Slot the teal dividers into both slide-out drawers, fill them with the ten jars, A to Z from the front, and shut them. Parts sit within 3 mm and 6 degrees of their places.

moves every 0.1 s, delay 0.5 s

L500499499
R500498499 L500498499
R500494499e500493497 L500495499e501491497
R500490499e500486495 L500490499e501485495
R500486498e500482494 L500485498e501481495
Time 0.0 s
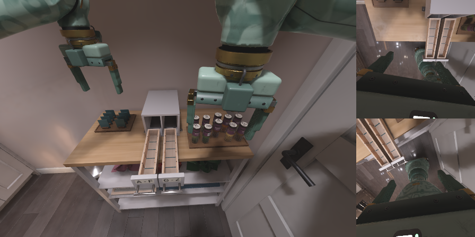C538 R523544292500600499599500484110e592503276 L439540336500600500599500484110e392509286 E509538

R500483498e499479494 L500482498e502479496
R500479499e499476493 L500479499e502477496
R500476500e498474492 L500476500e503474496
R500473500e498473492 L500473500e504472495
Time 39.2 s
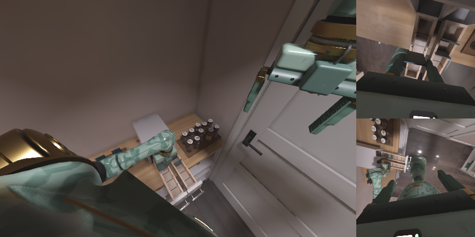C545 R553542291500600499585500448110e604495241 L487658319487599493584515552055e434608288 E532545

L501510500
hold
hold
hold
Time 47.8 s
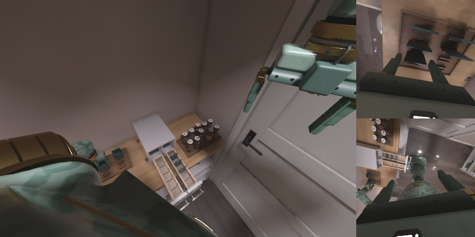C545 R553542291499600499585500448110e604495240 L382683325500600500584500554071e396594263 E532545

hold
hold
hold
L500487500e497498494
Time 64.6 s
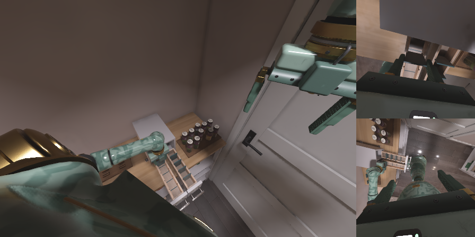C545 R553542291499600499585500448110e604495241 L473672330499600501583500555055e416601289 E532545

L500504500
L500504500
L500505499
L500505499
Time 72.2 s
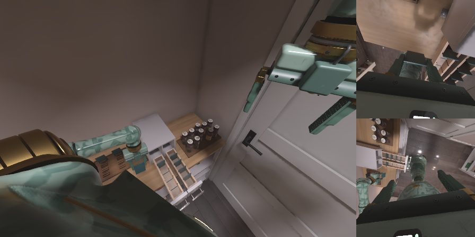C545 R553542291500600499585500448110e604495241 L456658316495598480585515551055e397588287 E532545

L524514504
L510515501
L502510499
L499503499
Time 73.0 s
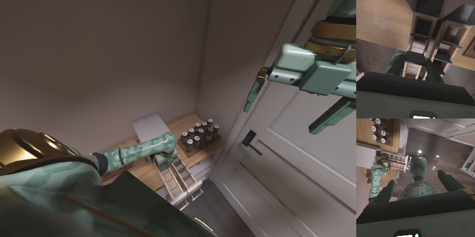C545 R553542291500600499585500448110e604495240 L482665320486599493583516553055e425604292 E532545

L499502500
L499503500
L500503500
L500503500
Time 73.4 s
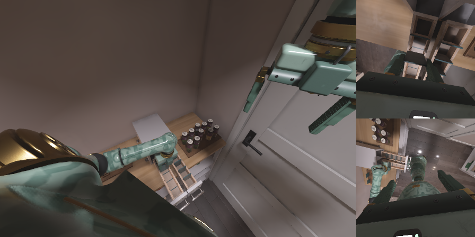C545 R553542291499600499585500448110e603495240 L482665320486599493583515553055e424604292 E532545

L500503500
L501503500
L501502500501500499500
L500501500502500497500
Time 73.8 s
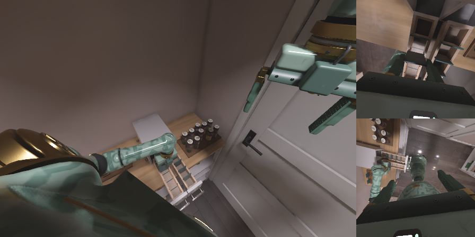C545 R553542291499600499585500448110e604495240 L481667320487599492583515554055e424604291 E532545

L498502499503500495500
L497502498504500494500
L498502499504500494500
L498503499503500495500
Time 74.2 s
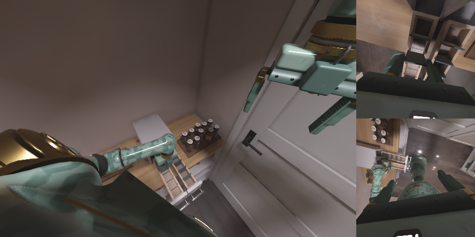C545 R553542291499600499585500448110e604495240 L482668320488599493583514554055e424604291 E532545

L498503499502500496500
L499504499
L500505499
L500505499
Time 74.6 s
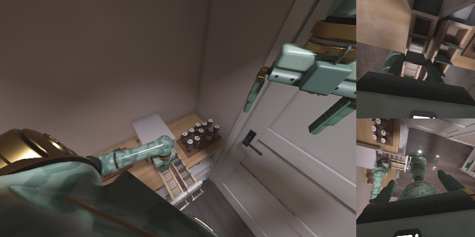C545 R553542291499600499585500448110e604495241 L481669320496600498584504554055e419603288 E532545

L500505500
L500505500
L500504500
L499504499
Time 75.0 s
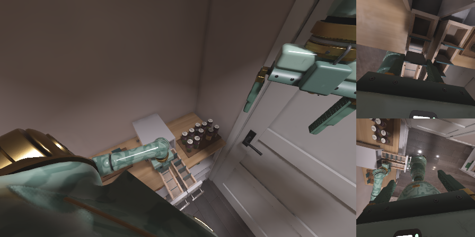C545 R553542291499600499585500448110e604495240 L480671319499600500584501554055e417603286 E532545

L499505499
L500505500
L500505500
L500505500
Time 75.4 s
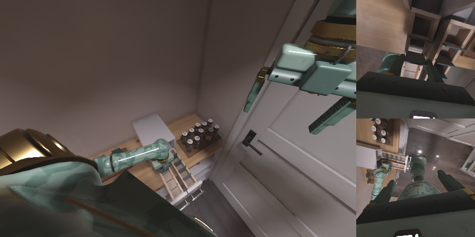C545 R553542291499600499585500448110e604495241 L480673320499600500584501554055e418603286 E532545

L500504500501500500500
L500504500
L499505499
L500505499
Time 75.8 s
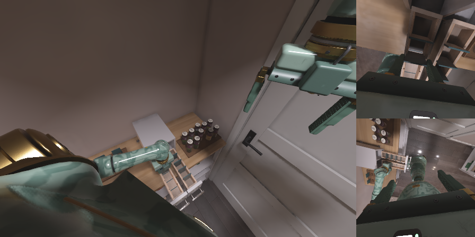C545 R553542291499600499585500448110e604495241 L480675319499600500584501554055e418604286 E532545

L500504500500500500516
hold
hold
hold
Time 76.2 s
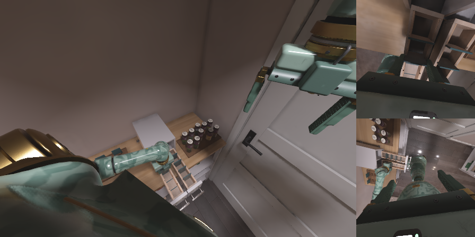C545 R553542291499600499585500448110e604495241 L480678319499600501584500554055e419604285 E532545

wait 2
L500483499
L499465500
L495455502
L488453504499500500500
L476459508498500499500
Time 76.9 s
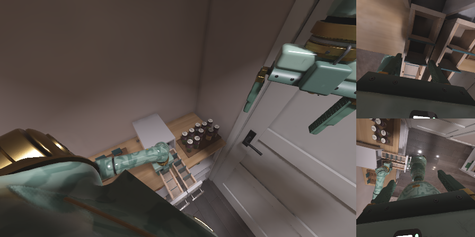C545 R553542291499600499585500448110e604495241 L480679319499600501584500554071e419604285 E532545

L465468513495500498500
L458481515491501495500
L454492516487501493500e468469502
L453497516485500492500e475474500
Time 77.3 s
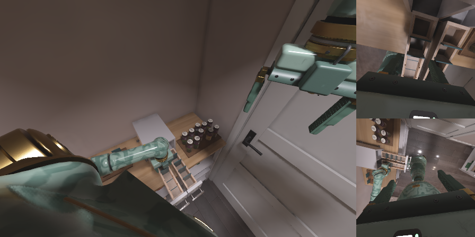C545 R553542291499600499585500448110e604495241 L479663320500600501584500554071e413599288 E532545

L454498516485500491500e482478501
L453498517489500493500e487482501
L452499518493500496500e490485501
L451500519499500500500e491487499
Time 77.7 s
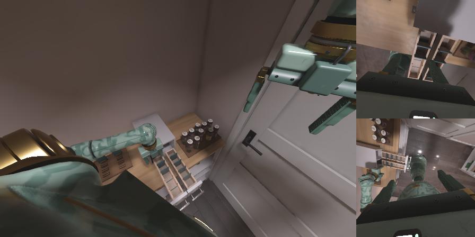C545 R553542291499600499585500448110e604495241 L463652326506599491584500554071e398586291 E532545

L450500521505500504500e491489495
L449500522510500507500e490491491
L449501522514500509500
L449502523515500510500
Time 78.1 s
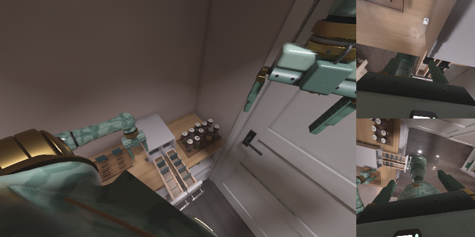C545 R553542291499600499585500448110e604495240 L439651334518594471584500554071e391577291 E532545

L449503523514501510500
L453512521511501508500
L459523518507500505500
L472536512
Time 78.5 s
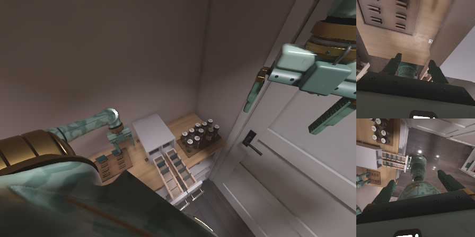C545 R553542291499600499585500448110e604495240 L417651343511598484584499555071e387573288 E532545

L486544505
L496539502
L501528500
L502514499
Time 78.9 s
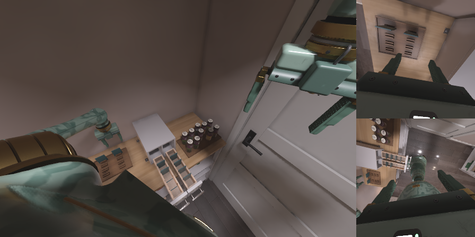C545 R553542291499600499585500448110e604495241 L399655352502600498584500554071e388575286 E532545

L501504499
hold
hold
L500509500
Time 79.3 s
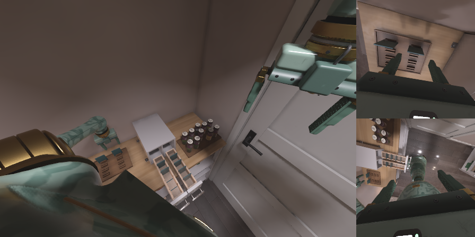C545 R553542291500600499585500448110e604495240 L393672354501600499584500554071e396585289 E532545

L500518500
L500519500
L500516499
L500511500
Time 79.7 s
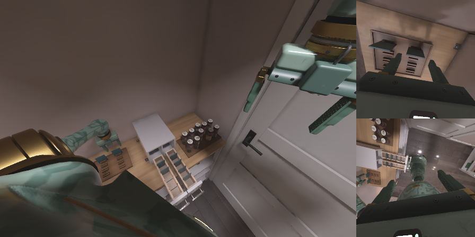C545 R553542291500600499585500448110e604495241 L393674354500600500584500554071e397585289 E532545

L500506500
L500502500
L499501499500500499500
hold
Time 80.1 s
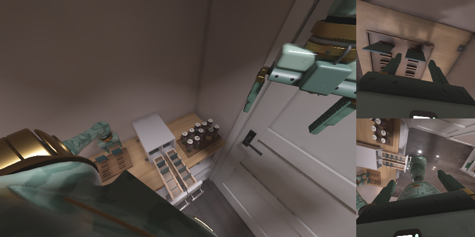C545 R553542291499600499585500448110e604495240 L393681354500600500584500554071e402589292 E532545

hold
hold
L500499500500500501476
hold
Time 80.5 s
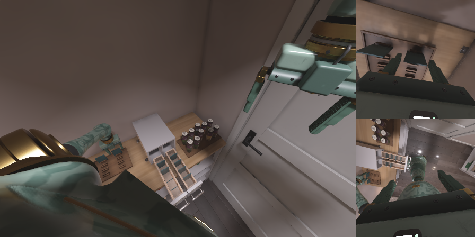C545 R553542291499600499585500448110e604495240 L393683354501600500584500554071e404590293 E532545

hold
hold
hold
hold
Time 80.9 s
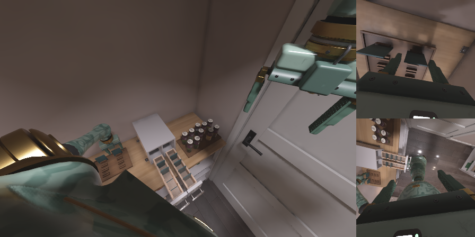C545 R553542291499600499585500448110e604495240 L393683354501600500584499554071e404590293 E532545

L501486500
L502472499
L511465493
L523463486499500499500e474483479
L535470479496500498500
L544480474492500497500
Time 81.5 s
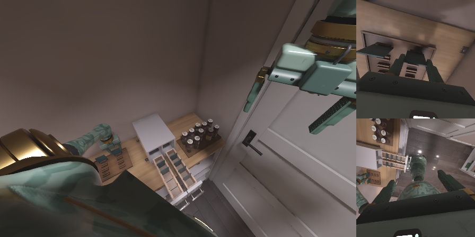C545 R553542291499600499585500448110e604495240 L393682354501600500584500554055e402589292 E532545

L548484472488501495500
L548485470486501494500
L546487467485500494500
L545489465485500494500
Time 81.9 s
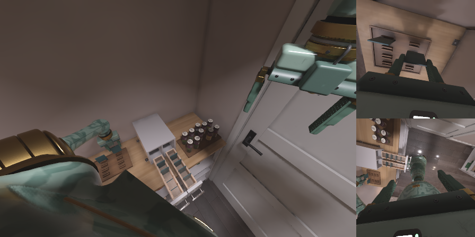C545 R553542291500600499585500448110e604495241 L402666349501600498584500554055e391582284 E532545

L543491462488501495500e502502502
L541494460491501497500e502504498
L541497464495501500500e505508498
L544499470500501503500e510513501
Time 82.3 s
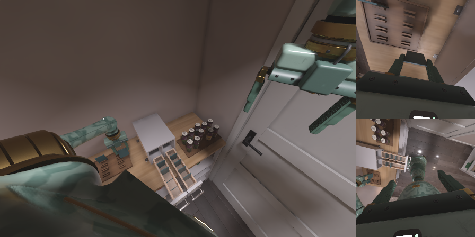C545 R553542291500600499585500448110e604495240 L422660336508598480585504553055e390579286 E532545

L548500482505501506500e518519506
L551500492508501508500e528525511
L552500501511500509500e537529513
L551500505512500509500e543529513
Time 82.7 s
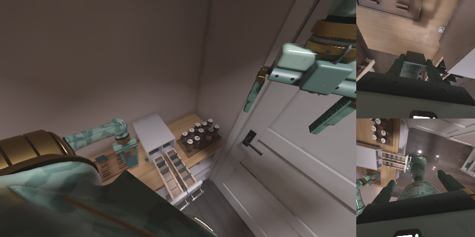C545 R553542291500600499585500448110e604495241 L441658320510594467586508551055e391581286 E532545

L551499501511500508500e546527511
L550500495510500506500
L542505485506500504500
L531510479
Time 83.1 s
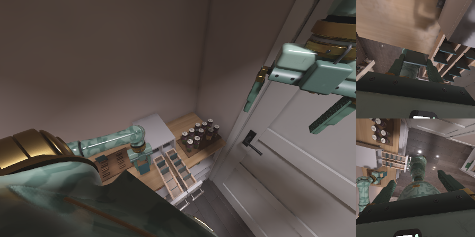C545 R553542291500600499585500448110e604495241 L460658315500597475585513550055e403591290 E532545

L517514484501500500500
L506515492
L501510497
hold
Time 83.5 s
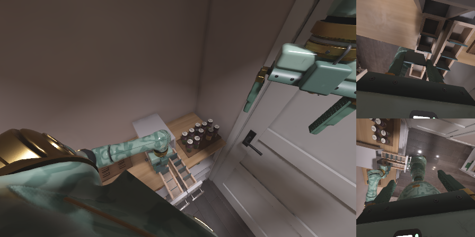C545 R553542291500600499585500448110e603495240 L481658315488599491584515552055e422602293 E532545

hold
hold
hold
L500501500500499500500
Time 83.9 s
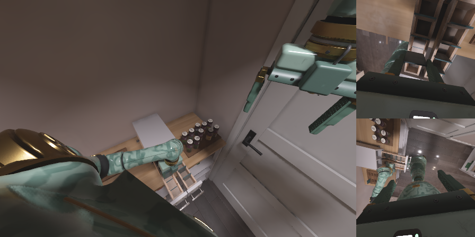C545 R553542291500600499585500448110e604495241 L488664309487599492584515552055e427605290 E532545

L500502500500498500500
L500503500
L500504500
L500504499
L500504499
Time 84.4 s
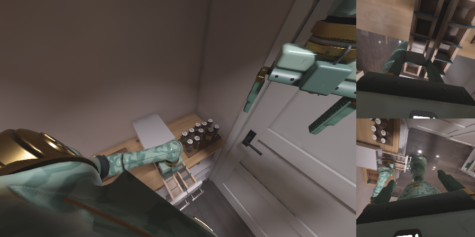C545 R553542291499600499585500448110e604495241 L488665309487599492584515553055e426605290 E532545

L501503500
L501501501501500499500
L500501500502500497500
L498502499503500495500
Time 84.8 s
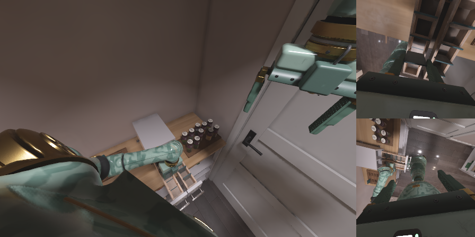C545 R553542291499600499585500448110e604495240 L488666310487599492583515554055e427605290 E532545

L497502499504500494500
L498502498504500494500
L498503498504500495500
L498504499502500496500
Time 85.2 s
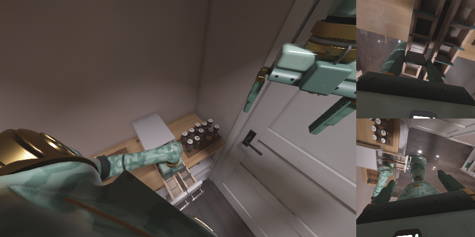C545 R553542291499600499585500448110e603495240 L488668310489599493583512554055e426605289 E532545

L499505499
L499505499
L500505499
L500504500
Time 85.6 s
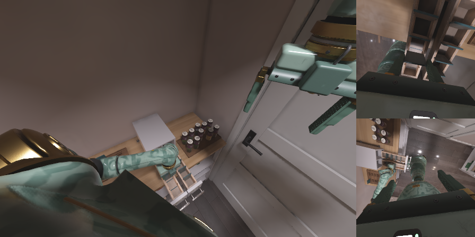C545 R553542291499600499585500448110e604495241 L488669309497600499584503554055e420604286 E532545

L500504500
L500505499
L500505499
L500505500
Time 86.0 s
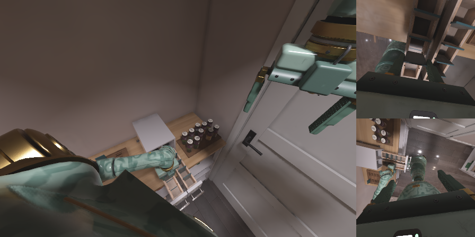C545 R553542291499600499585500448110e604495240 L487671309500600500584500555055e419604285 E532545

L500505500
L500504500
L499504499
L500505499
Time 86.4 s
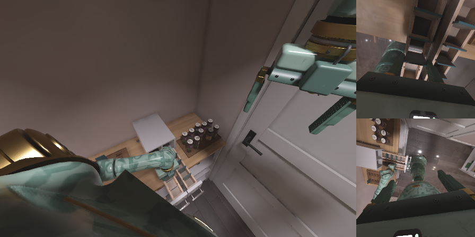C545 R553542291499600499585500448110e604495241 L487673309500600500584500554055e420605285 E532545

L500505500
L500505500
L500504500
L500503500501500500516
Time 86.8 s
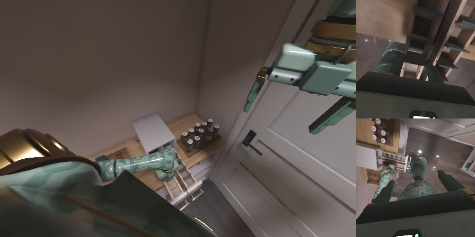C545 R553542291499600499585500448110e604495241 L487676309500600500584500555055e420605285 E532545

hold
hold
hold
hold
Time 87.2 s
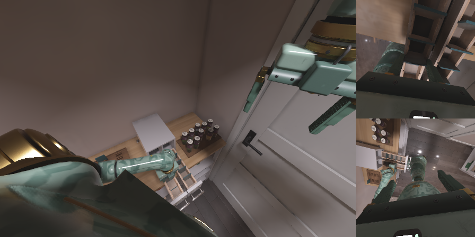C545 R553542291499600499585500448110e604495241 L487678309500600500584501555055e421605284 E532545

hold
hold
hold
hold
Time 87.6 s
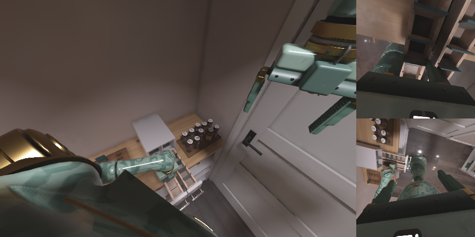C545 R553542291499600499585500448110e604495241 L487679309500600500584500555059e421605284 E532545

L500487500
L500472500
L499460500
L497452500
